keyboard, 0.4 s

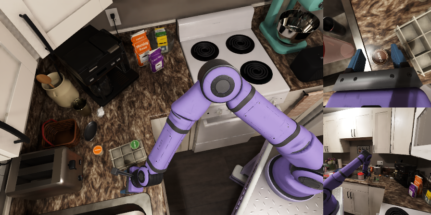R -229 878 146, -66 75 -1, -2 -1 100, 66. Camera 950, -7 86 51, 100 8 0

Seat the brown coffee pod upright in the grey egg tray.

> f19 w3
